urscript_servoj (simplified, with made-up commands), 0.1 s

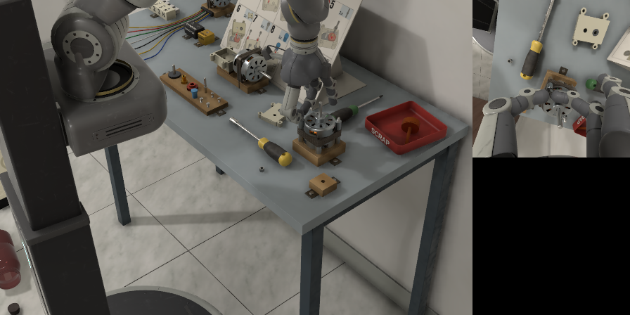R joints 33 44 36 121 -60 37 4, 507 -9 103, 0 0 -100, 88 47 0, 3, tips 0 -16 158, 30 95 176, 0 10 160, -30 96 176. Torso joints 858. Camera -217 -1133 1046, 34 70 -62, 88 -47 -4
servoj([0.5701, 0.7629, 0.6308, 2.1143, -1.0510, 0.6417, 0.0663])
rq_move(250)
set_thumb([0.000, -0.016, 0.158])
set_index([0.030, 0.095, 0.176])
set_middle([0.000, 0.010, 0.160])
set_ring([-0.030, 0.096, 0.176])
set_torso([0.858])

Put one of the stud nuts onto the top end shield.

servoj([0.5201, 0.7427, 0.5686, 2.1125, -0.9730, 0.6030, 0.4239])
rq_move(255)
set_thumb([0.000, -0.011, 0.156])
set_middle([0.000, 0.003, 0.156])
set_ring([-0.030, 0.095, 0.176])
